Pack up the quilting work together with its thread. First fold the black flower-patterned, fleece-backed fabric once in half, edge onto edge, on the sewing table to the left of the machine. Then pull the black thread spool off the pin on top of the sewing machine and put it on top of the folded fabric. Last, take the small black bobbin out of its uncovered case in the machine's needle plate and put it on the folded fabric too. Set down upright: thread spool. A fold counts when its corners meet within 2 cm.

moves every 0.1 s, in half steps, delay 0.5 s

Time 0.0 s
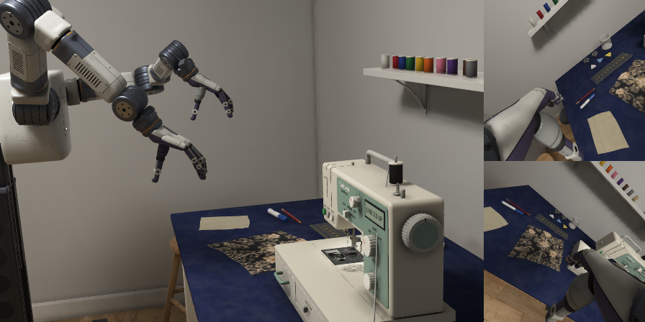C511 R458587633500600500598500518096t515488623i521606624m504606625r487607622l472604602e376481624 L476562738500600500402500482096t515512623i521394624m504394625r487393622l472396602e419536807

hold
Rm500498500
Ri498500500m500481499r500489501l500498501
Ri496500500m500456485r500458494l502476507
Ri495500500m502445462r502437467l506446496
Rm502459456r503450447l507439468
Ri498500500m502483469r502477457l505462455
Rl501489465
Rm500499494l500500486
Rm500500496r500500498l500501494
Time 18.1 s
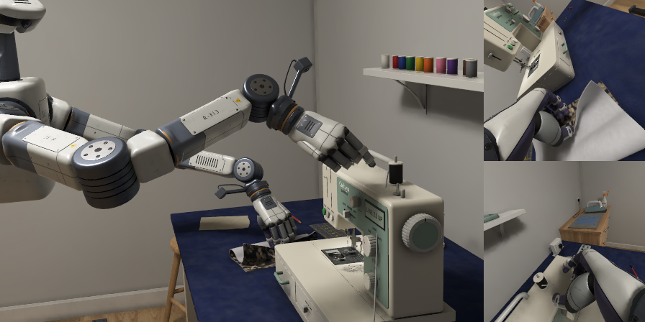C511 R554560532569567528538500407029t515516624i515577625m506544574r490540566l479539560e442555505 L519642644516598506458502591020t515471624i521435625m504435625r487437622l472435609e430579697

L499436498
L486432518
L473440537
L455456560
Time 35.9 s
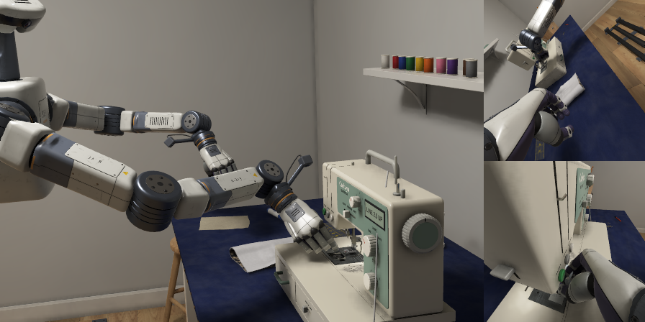C511 R549623589559579515518505402000t515536624i516558626m506544574r490540566l478539559e454581552 L482612687516598506458502591018t515470624i521437625m504436625r487436622l472434609e394563745

R506516500
R502516499e503498503
R500514500
R500510500
R501512502
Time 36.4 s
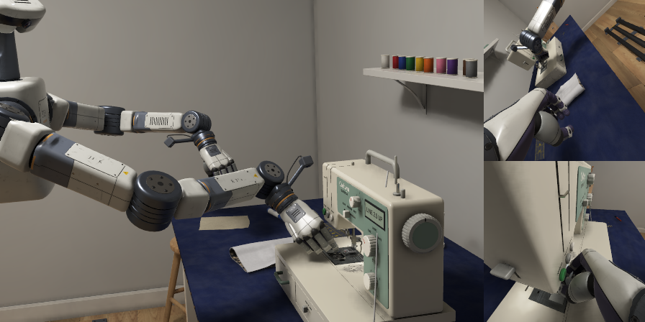C511 R549624589560579515518504402000t515537624i516558626m506544574r490540566l478539559e454581553 L482612687516598506458502591018t515470624i521437625m504436625r487436622l472434609e394563745

hold
L502502501
hold
Ri500500501
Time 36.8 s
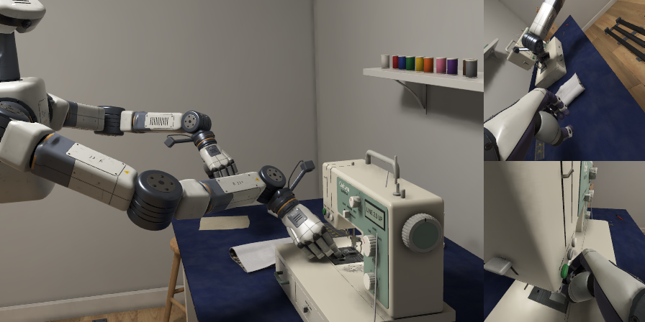C511 R550626589560579515518504402000t515537624i516557625m506544574r490540566l478539559e454581554 L482612687517598506458502591018t515470624i521437625m504436625r487436622l472434609e394563745

Rt500504500i500496500
Ri500495500
Rt500504500i500495499
R501512502t501502499
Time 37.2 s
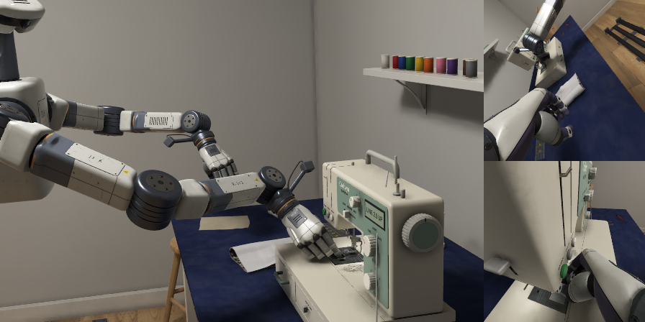C511 R550626589560579514518504402000t515537624i516557625m506544574r490540566l478539559e454581554 L482612687517598506458502591018t515470624i521437625m504436625r487436622l472434609e394563745

Rt501507497i501492496m500500498r500501498l501500498
Rt501510496i502490496m500500497r500500497
Rm500500497r500500497l501500497
Rm500500497r500500497
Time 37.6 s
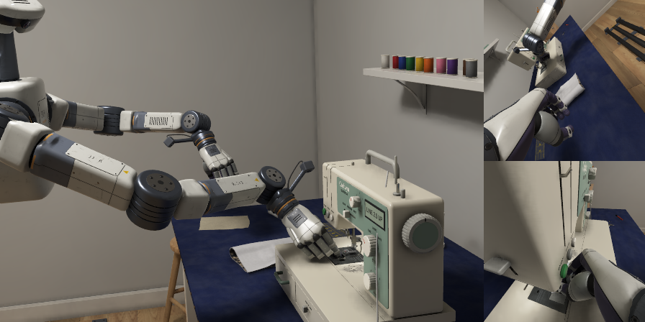C511 R550626589560579514518504402000t515539625i516555626m506544574r490540566l478539559e454581554 L482612688517598506458502591018t515470624i521437625m504436625r487436622l472434609e394563745

Rm500500497r500500497l501500498
R501508502500500500500m500500497r500500497l501500498
hold
Rm500500497r500500497l500500498
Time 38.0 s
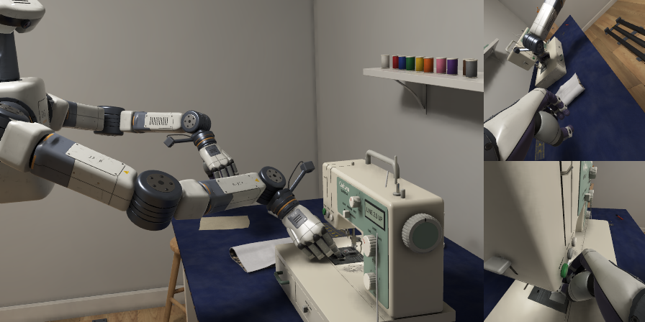C511 R550627589560579514518504402000t516538624i516554626m506544572r490540564l479539558e454581554 L482612688517598506458502591018t515470624i521437625m504436625r487436622l472434609e394563745

hold
R501506502m500500497r500501497l500500498
R501502502
R500496500m500501498l500501499
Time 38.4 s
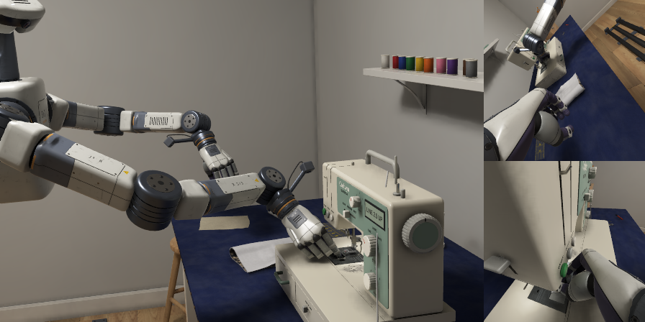C511 R550627589560578514518504402000t516538624i517554626m506544568r490540560l480539555e454581554 L482612688517598506458502591018t515470624i521437625m504436625r487436622l472434609e394563745

R500490500
R500484500t500508497i501491496m500501498r499501499l500501499
R500484500t500505499i500494498m500500499r499502500l500501500
R498484499t500504499i500495499m500500502r499501501l500501501
R491484498i501495499m500499503r500500502l500500502
R484484496m500499503r500500502
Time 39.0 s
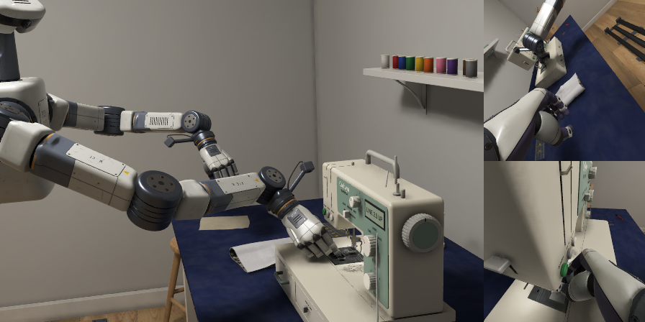C511 R550626589560579514518504402000t516538624i517555626m506544564r491541557l479540552e454581554 L482612688516598506458502591018t515470624i521437625m504436625r487436622l472434609e394563745

R476486496m500499502r500500502
R465488495
R459488493
R465490493t501505498m500500501l501500501
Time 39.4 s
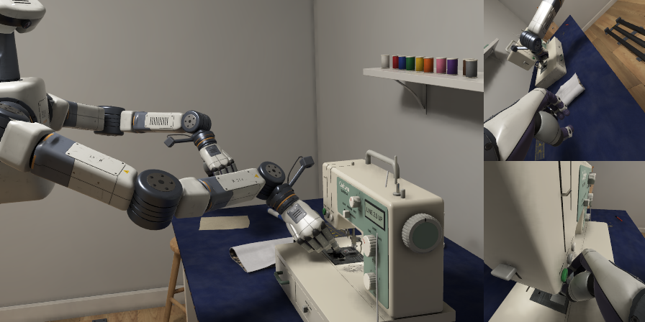C511 R550623589560579515518504402000t515538624i516554626m506545563r490542557l478541552e454580553 L482612688517598506458502591018t515470624i521437625m504436625r487436622l472434609e394563745

R476494494t501506498i501494498
R489496497t501505498i501495498m500501500
Ri500496498
hold
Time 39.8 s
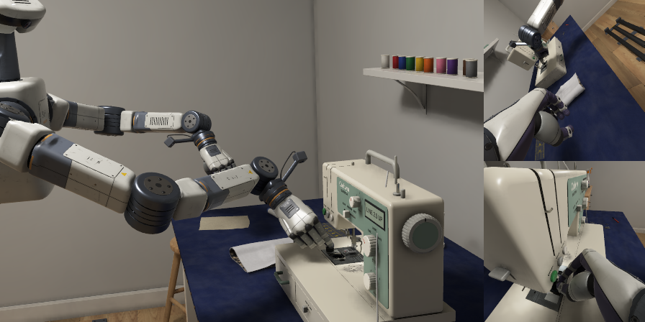C511 R545620588560579514518504402000t515538624i517554626m506544567r490542559l478541554e453581548 L482612688517598506458502591018t515470624i521437625m504436625r487436622l472434609e394563745

hold
R494500510500498500500m500499501e501494498
R487500520500492500500
R478496539500484500500
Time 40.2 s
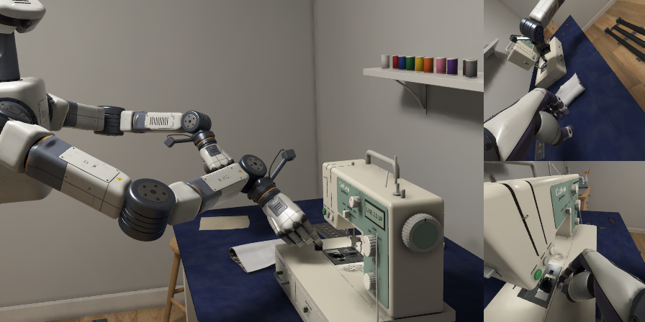C511 R539618587560579514518504402000t515538624i517554626m506544567r490542560l479541554e451583543 L482612688517598506458502591018t515470624i521437625m504436625r487436622l472434609e394563745

R469496559500478500500
R460494573500472500500
R456496581500470500500e500504506
R454500581500468500500
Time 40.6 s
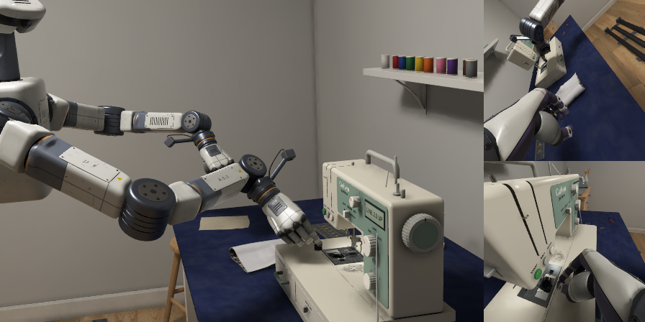C511 R539618587560579515519504402000t515538624i516555626m506544567r490542560l479541554e451582543 L482612688516598506458502591018t515470624i521437625m504436625r487436622l472434609e394563745

R454504579501468502500
R451516578501466502500
R449524577500464500500e493514506
R449532570500464500500e492512502
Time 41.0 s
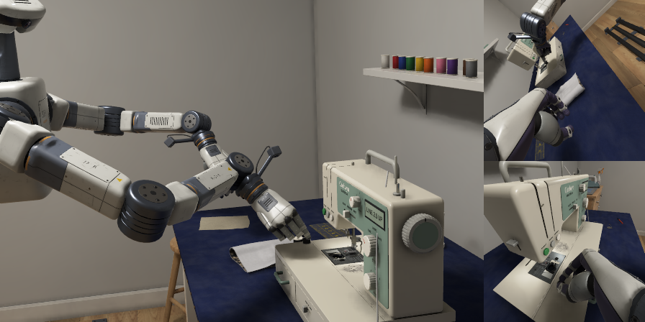C511 R532617599557579524533504406000t515538624i516555626m506543568r490542560l479541554e451583543 L482612688516598506458502591018t515470624i521437625m504436625r487436622l472434609e394563745

R452538565500466500500e490514503
R456546560500470500500e490518507
R464550551502474499500
R475552538502482499500
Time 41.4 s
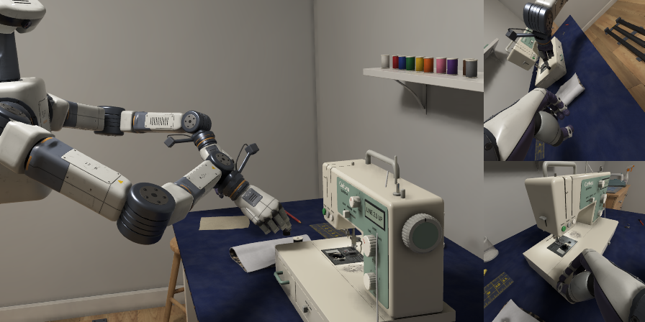C511 R522619617549579536555504416000t515538624i516555626m506543568r490542560l479541554e450586546 L482612688516598506458502591018t515470624i521437625m504436625r487436622l472434609e394563745

R485552527500490500500
R494548516
R498542509
R499532504
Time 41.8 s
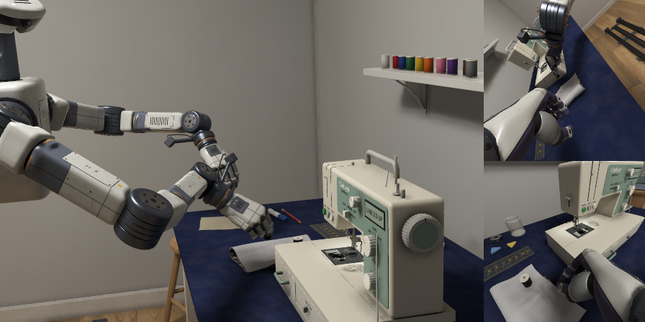C511 R511626632539579547573504432000t515538624i516555626m506543568r490542560l479541554e448589547 L482612688517598506458502591018t515470624i521437625m504436625r487436622l472434609e394563745

R499524502e499502504
R500514500
R502506499
hold
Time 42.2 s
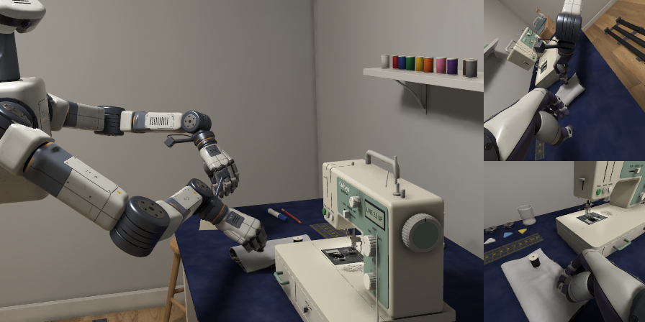C511 R507637638535579551579504439000t515538624i516555626m506543568r490542560l479541554e446593550 L482612688516598506458502591018t515470624i521437625m504436625r487436622l472434609e394563745

R500502500
hold
hold
Rt501504499
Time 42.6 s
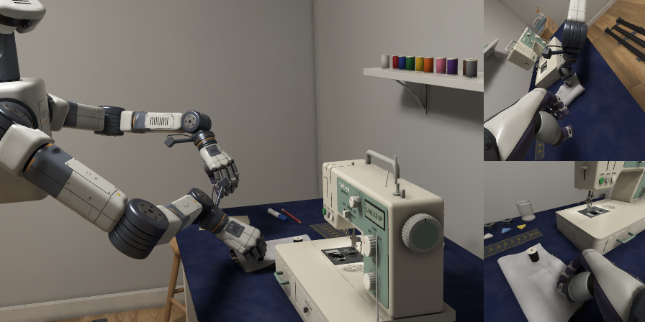C511 R507643639535579551579504439000t515538624i516555626m506543568r490542560l479541554e445595552 L482612688516598506458502591018t515470624i521437625m504436625r487436622l472434609e394563745

Rt500502499i500498499m500500501r500499501l500500501
Rt500498500i500503500m500499503r500498503l500500502
Rt500495500i499507500m500499504r500499505
Rt500494500i499507500m500499504r500499505l500500502
Rt500496500m500500502r500500502
Rm500501502r500500502l500500502
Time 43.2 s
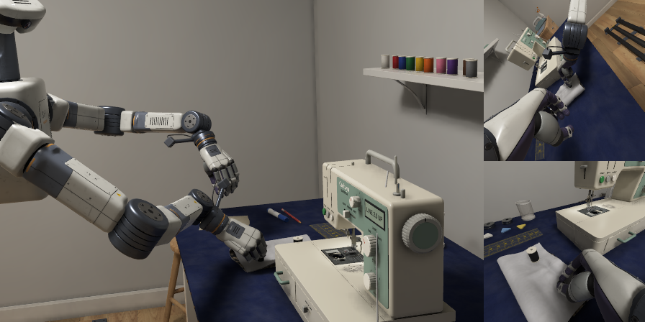C511 R507643639535579551579504439000t515538624i516555625m506543568r490542560l479541554e445595552 L482612688516598506458502591018t515470624i521437625m504436625r487436622l472434609e394563745

Rr500500501
hold
Rl500499501
hold
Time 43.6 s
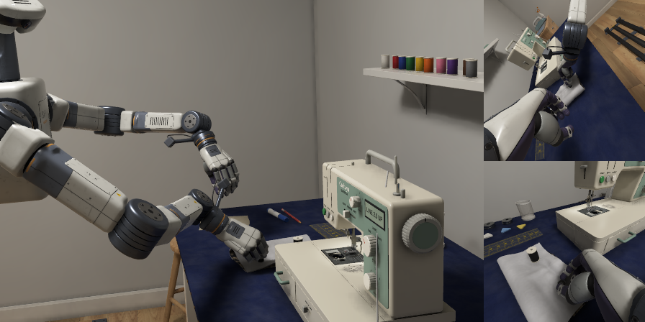C511 R507643639535579551579504439002t515534624i516560625m506542572r490540565l478541557e445595552 L482612688516598506458502591018t515470624i521437625m504436625r487436622l472434609e394563745

hold
R498494499l501499501
R496484495
R493470490
R489458484502498499500t500493500i500507500
R483446476503498497500t500492500
R478436465506496492500e501482444
R471430456509494489500e497478430
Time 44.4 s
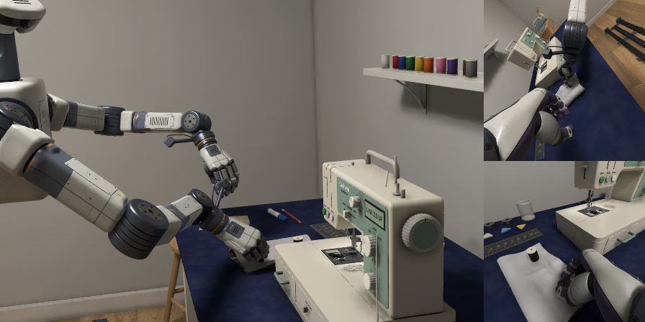C511 R507643639535579551579504439006t515532624i515562625m506543574r490540566l478539559e445595552 L482612688516598506458502591018t515470624i521437625m504436625r487436622l472434609e394563745

R468426451509492489500e491478424
R468428453509492489500e486480427
R469434457509494489500e484480434
R476452467508496492500e486482450
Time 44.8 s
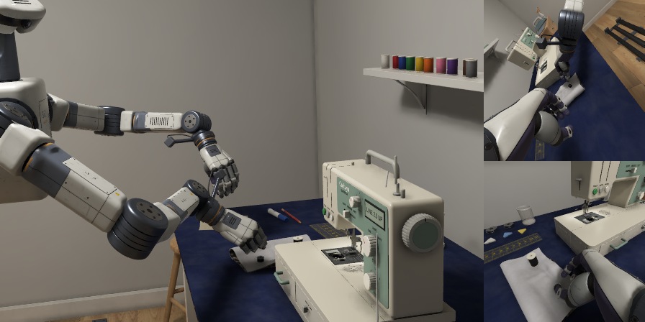C511 R505634635535578552580504440013t515527624i515567625m506544574r490540566l479539560e445593546 L482612688516598506458502591018t515470624i521437625m504436625r487436622l472434609e394563745

R486470479505496495500
R495484491
R499496498
hold
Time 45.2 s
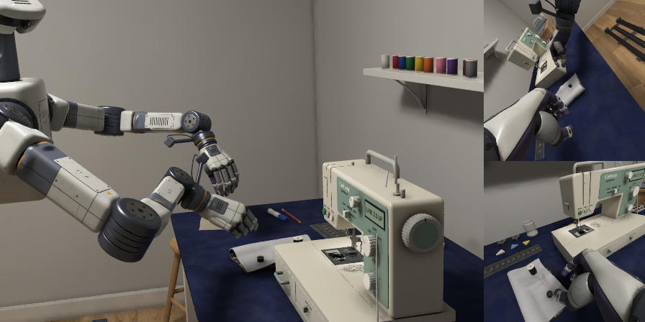C511 R498619626539571559583501444017t515524624i515569625m506544574r490540566l479539560e444589531 L482612687517598506458502591018t515470624i521437625m504436625r487436622l472434609e394563745

hold
R500500500
hold
hold
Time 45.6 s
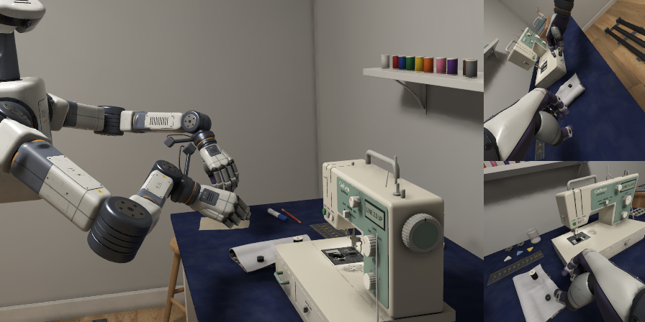C511 R495611621540567562584500446017t515524624i515569625m506544574r490540566l479539560e441586523 L482612688517598506458502591018t515470624i521437625m504436625r487436622l472434609e394563745

hold
hold
hold
hold
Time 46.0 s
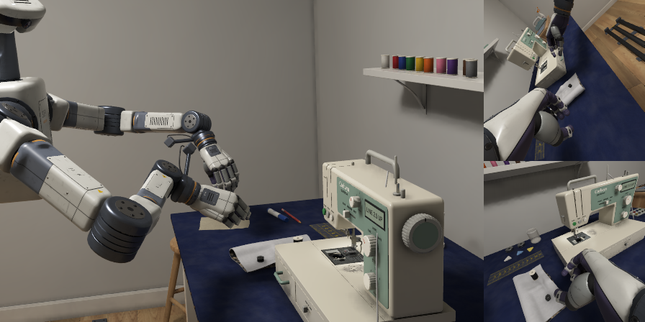C511 R495611621540567562584500446017t515524624i515569625m506544574r490540566l479539560e441586523 L482612688516598506458502591018t515470624i521437625m504436625r487436622l472434609e394563745

hold
hold
hold
hold
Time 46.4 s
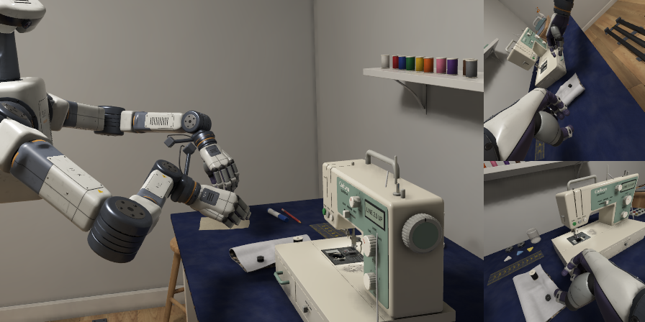C511 R495611621540567562584500446017t515524624i515569625m506544574r490540566l479539560e441586523 L482612688516598506458502591018t515470624i521437625m504436625r487436622l472434609e394563745

done
